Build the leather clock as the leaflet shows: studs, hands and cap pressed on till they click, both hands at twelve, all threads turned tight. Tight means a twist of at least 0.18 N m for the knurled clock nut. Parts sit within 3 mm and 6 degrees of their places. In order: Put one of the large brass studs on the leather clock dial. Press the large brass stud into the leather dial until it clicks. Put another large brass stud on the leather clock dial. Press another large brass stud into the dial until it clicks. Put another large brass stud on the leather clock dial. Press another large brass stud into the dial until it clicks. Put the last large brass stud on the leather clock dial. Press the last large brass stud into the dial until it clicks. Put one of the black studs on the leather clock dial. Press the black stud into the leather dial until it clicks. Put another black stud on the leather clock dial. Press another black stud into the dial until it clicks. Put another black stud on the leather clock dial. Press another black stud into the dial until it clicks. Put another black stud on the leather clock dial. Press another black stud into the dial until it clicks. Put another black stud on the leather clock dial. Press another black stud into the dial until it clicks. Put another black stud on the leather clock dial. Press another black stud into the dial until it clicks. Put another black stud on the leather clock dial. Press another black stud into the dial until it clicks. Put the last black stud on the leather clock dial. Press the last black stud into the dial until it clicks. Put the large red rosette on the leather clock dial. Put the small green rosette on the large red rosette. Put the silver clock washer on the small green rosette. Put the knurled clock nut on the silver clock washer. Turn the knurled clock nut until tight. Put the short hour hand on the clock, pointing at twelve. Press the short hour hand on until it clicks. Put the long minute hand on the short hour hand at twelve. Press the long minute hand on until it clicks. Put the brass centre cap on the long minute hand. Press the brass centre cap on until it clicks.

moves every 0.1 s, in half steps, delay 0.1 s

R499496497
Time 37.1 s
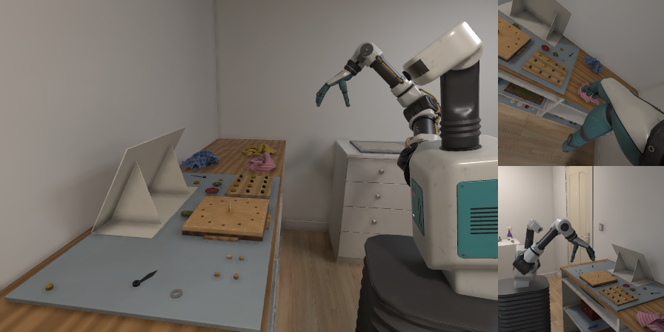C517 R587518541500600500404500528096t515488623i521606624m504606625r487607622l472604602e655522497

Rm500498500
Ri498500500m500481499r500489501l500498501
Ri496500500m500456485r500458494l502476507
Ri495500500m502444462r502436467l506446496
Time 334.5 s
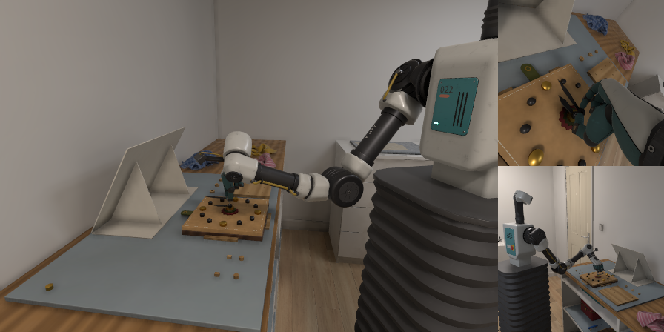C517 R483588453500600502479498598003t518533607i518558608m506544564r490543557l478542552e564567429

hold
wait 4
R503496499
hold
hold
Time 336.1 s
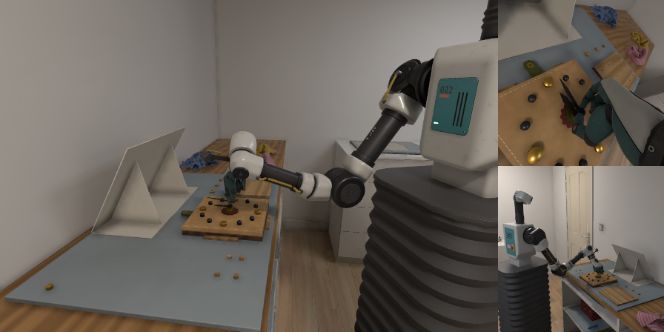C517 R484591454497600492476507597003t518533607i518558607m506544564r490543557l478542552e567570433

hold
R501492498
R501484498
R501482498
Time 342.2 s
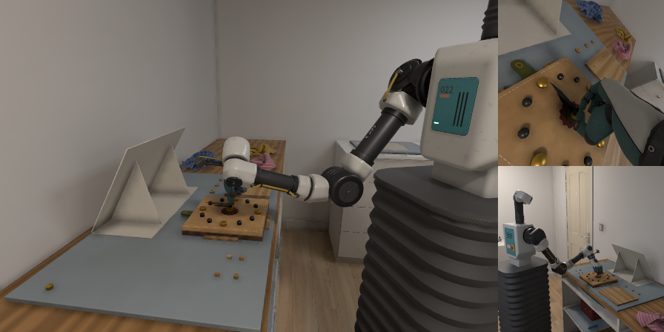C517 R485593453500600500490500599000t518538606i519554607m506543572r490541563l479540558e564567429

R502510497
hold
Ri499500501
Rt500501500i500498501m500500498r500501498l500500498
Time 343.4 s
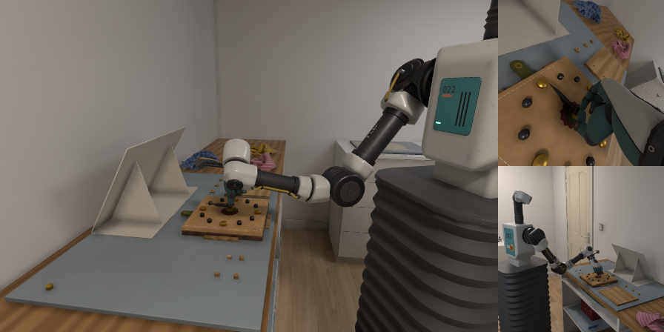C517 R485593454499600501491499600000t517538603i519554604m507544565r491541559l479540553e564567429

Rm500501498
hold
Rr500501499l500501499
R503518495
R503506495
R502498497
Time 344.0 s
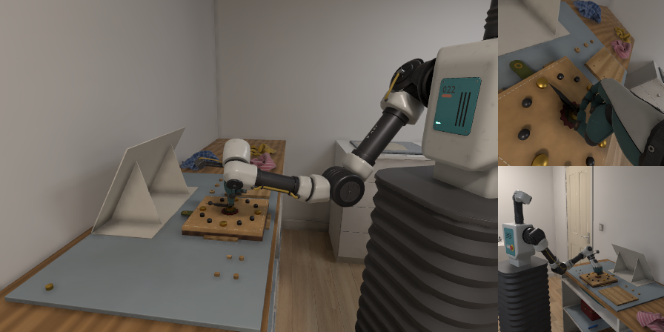C517 R485593454499600500491500600000t517538603i519554605m507545563r490542556l478542551e564568429

R502492497t501503500
R502488497t500501499i500499499
R502484497t500499499i500502499
R502480497t500496500i500504498
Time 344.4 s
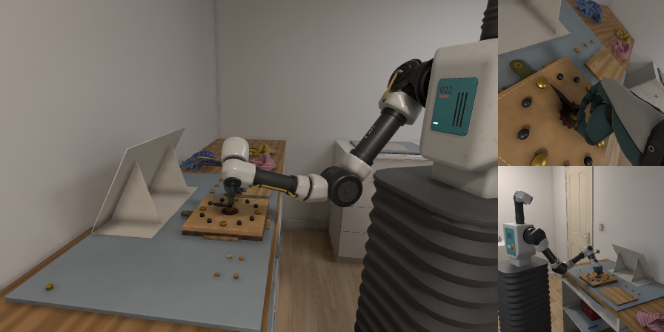C517 R485592454501600500490500600000t517538605i519553606m507545563r490542556l478542551e564567429

R502480497t500494501i499507499m500500501r500500501
R502482497t500490503i498511502m500499505r500499504l500500503
R501484498i498510502m500500506l501498505
R503488499t500494501i499507502m500500506r500497504l501497504
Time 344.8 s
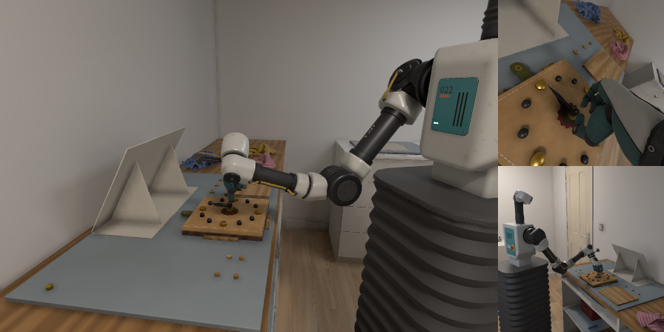C517 R485589453501600500490500600007t517531606i518562606m507544566r490542559l478542553e563567429

Rm500500506r500499505l501498504
Rr500499505l500499504
Rm500499503r500501503l500500503
Rm500500502r500500502
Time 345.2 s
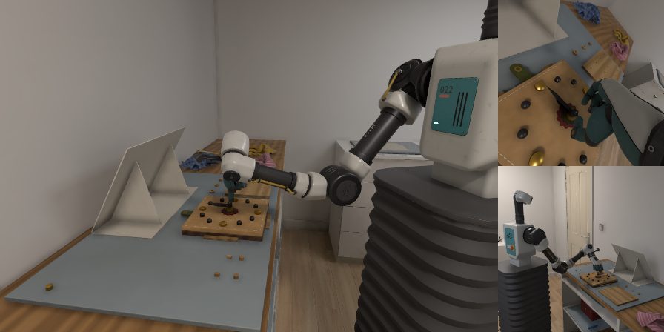C517 R485588453501600500490500600013t517527606i517567607m507544572r490540564l479539558e563566429

R498496506500496500500
R494494520500490500500
R488490535499482502500
R483490549499478502500
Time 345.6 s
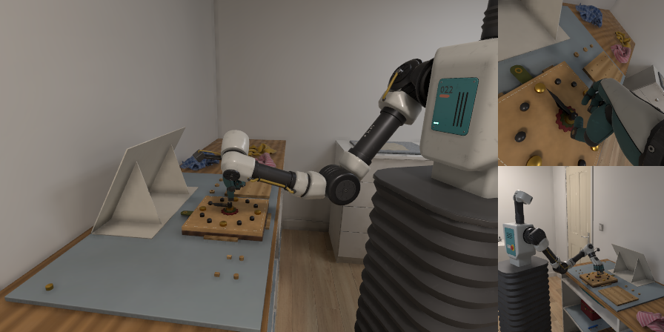C517 R484588456501600500486500599013t517527606i517567607m507544574r490540566l479539559e562566430

R481492553500476500500
R483494546500478500500
R486494534500482500500
R491496523502488501500
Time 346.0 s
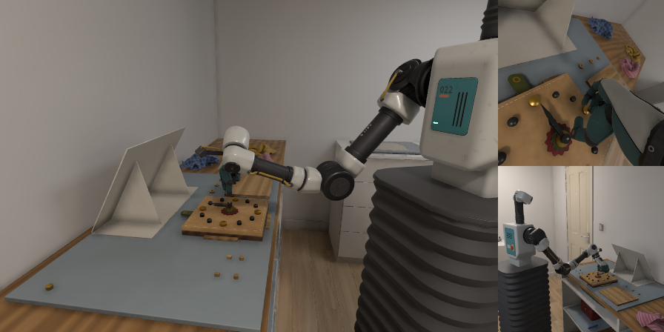C517 R480587466501600499471501596013t517527606i517567607m507544574r490540566l479539559e562567439

R495496514502492501500
R501498506
hold
hold
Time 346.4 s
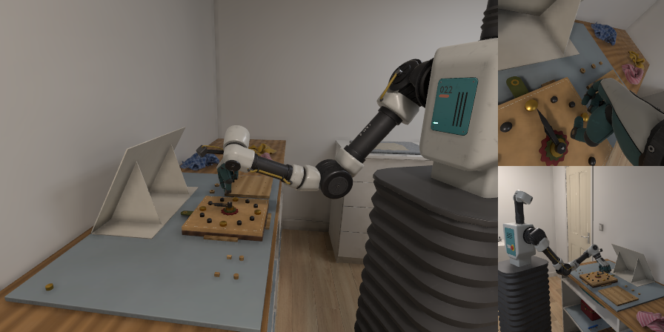C517 R479587468501600500466501594013t517527606i517567607m507544574r490540566l479539559e562567443

hold
B502501503
B508504512
B516509525
R497498493500500500500 B525515537
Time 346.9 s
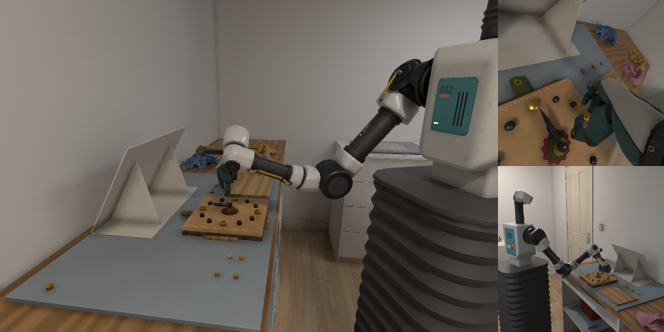C517 R477587466501600500465501594013t517527606i517567607m507544574r490540566l479539559e561567441

B532519548
B538523557
R498498496 B542526564
B544527569
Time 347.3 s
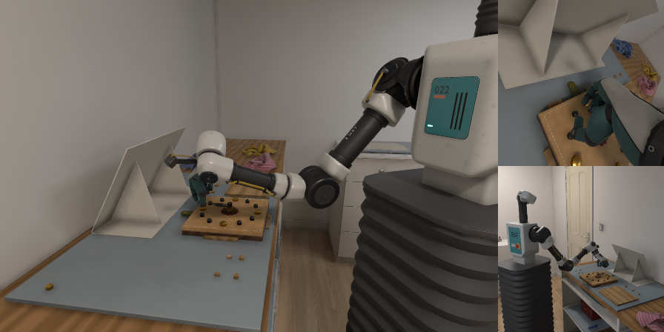C517 R458587435501600500453501588013t517527606i517567607m507544574r490540566l479539559e544567422

B545528570
B544527568
B541525564
B537523558
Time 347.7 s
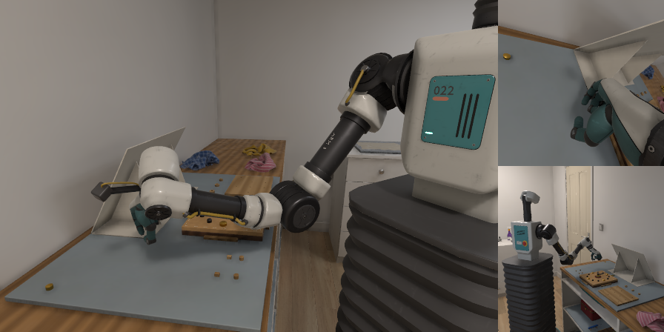C517 R436587385501600500436501577013t517527606i517567607m507544574r490540566l479539559e524567390

B531519548
B524514537
B516509525
B507504512
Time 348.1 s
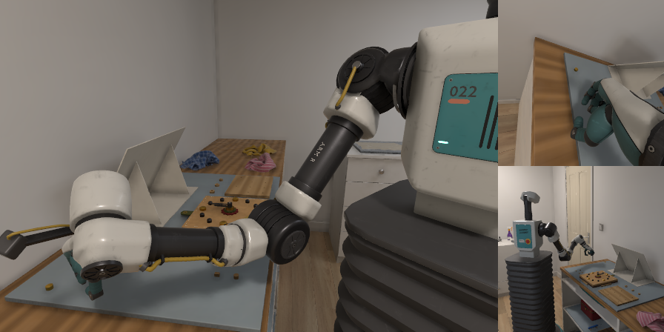C517 R428587347501600501425500567014t517527606i517567607m507544574r490540566l479539559e514567365

hold
hold
hold
hold
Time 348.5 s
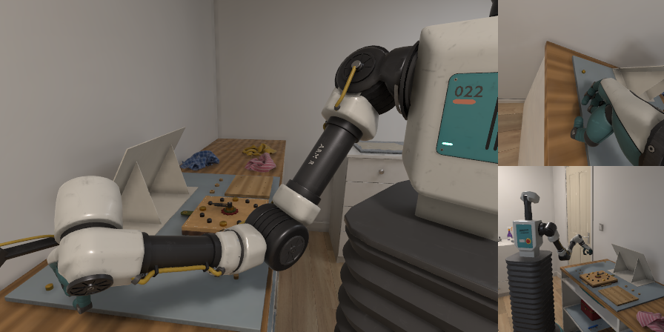C517 R428587342501600500424501565014t517527606i517567607m507544574r490540566l479539559e513567362

hold
hold
hold
hold
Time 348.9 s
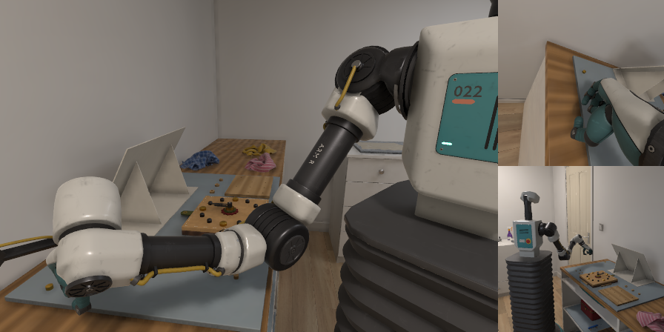C517 R428587342501600500424501565014t517527606i517567607m507544574r490540566l479539559e513567361

R488500514500492500500
R469506527500482500500
R447516546500470500500
R432520560499460502500
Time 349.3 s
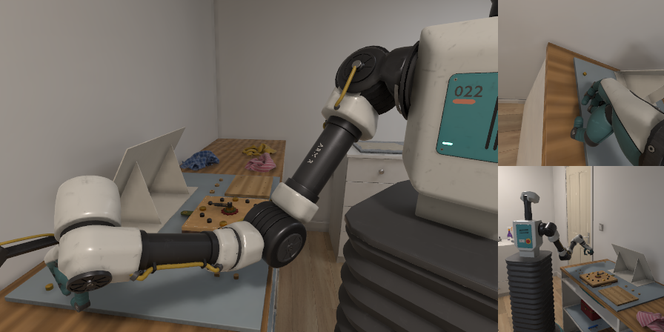C517 R425588344501600500421501561014t517527606i517567607m507544574r490540566l479539559e511566365

R419524573501452503500
R410524579501448503500
R409526581501448503500
R411524577499450502500
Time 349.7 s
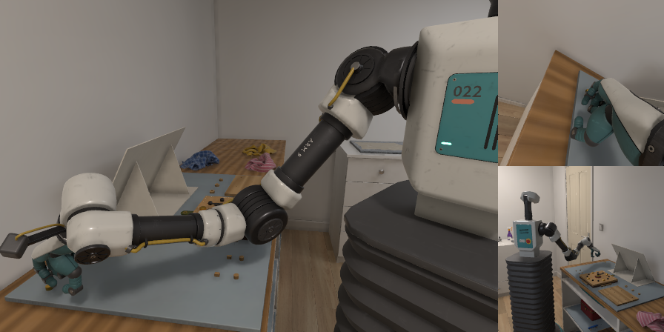C517 R409594358501600501406500534014t517527606i517567607m507544574r490540566l479539559e504563381

R423518566498456503500
R438514555498464503500
R462514535499476504500
R479516520501486503500
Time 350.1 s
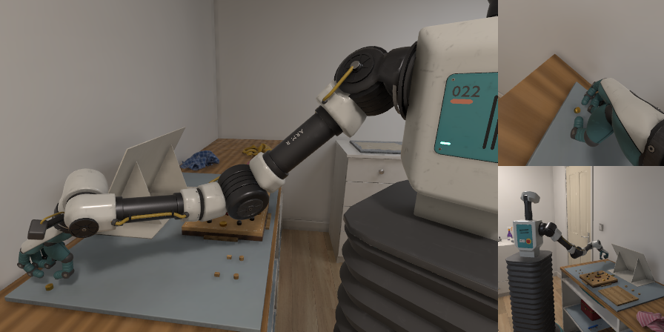C517 R394599371500600500400500505014t517527606i517567607m507544574r490540566l479539559e497555390

R492514509
R498510503
hold
hold
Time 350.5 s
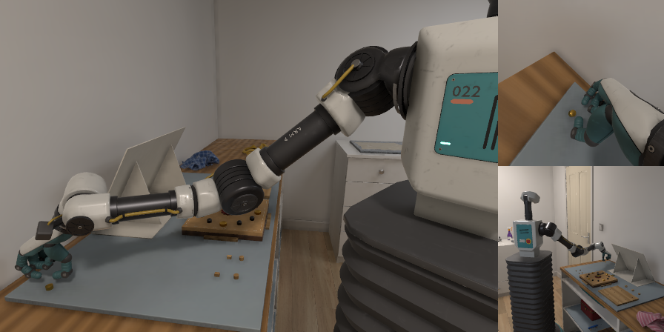C517 R390602374499600501400499499014t517527606i517567607m507544574r490540566l479539559e495553389

hold
R507508493
R511520488t500505500i500496501
R511524488
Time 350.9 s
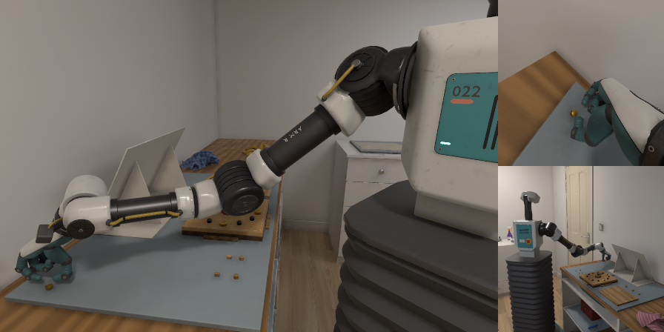C517 R391604373499600501400499499013t517527606i517567607m507544574r490540566l479539559e495554389

R507518493i500495500
R504508498i501495500
Ri501495500
R504500501t500501500i500495500
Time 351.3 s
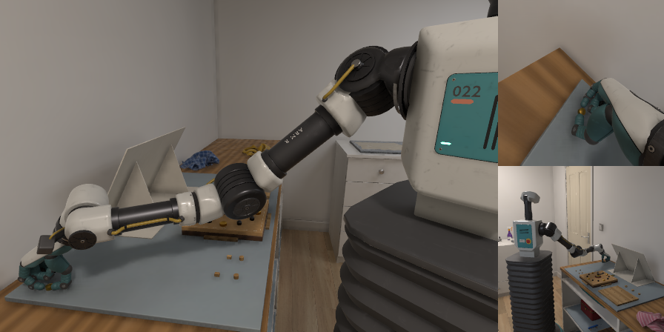C517 R391607372499600501400499499006t517532606i518562608m507544574r490540566l479539559e496555387

Rt500503500i500495500
Ri500495500
Rt500500499i500499499
Rt501502498i501497498m500500498r500500498l500500499
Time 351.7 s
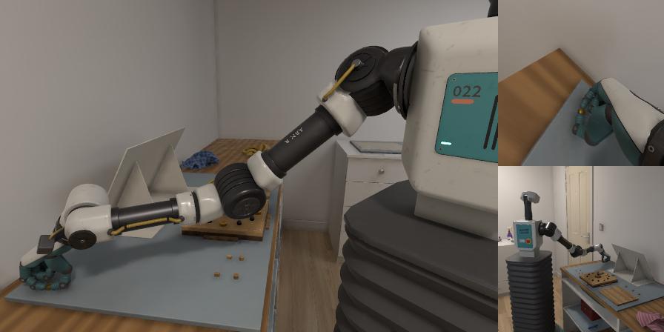C517 R391607372499600500400499499003t517533607i518558608m507544574r490540566l479539559e495555387

Rt501503498i501496498m500500497r500500497l501500497
Rt501504498
Rm500500497r500500497
Rt500504499i500495499m500500497r500500497l501501498
